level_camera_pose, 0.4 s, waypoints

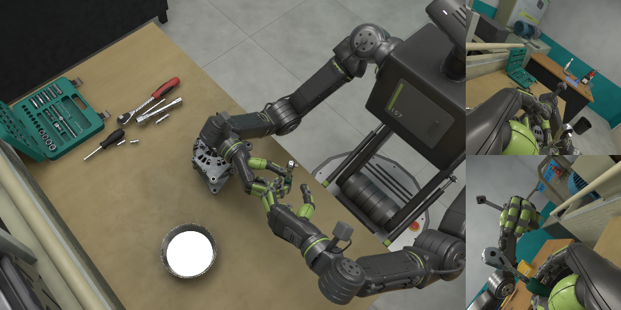R 113 938 432, 97 0 -24, -24 0 -97, 15, tips 15 30 124, 23 60 125, 6 60 125, -11 42 56, -22 42 51. L 114 849 380, 16 35 92, 98 1 -17, 38, tips 15 -20 124, 24 -73 125, 7 -73 125, -10 -40 66, -21 -39 60. Camera 1968, -1 88 47, 100 1 0
R528734358597500476476500403015t500500500i500500500m500500500r500500500l500500500 L528712345516535592598501483038t500500500i500500500m500500500r500500500l500500500

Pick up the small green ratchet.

R529735358597500476476501403000t501518494i498492497m499492496 L529712345516535592598501482038
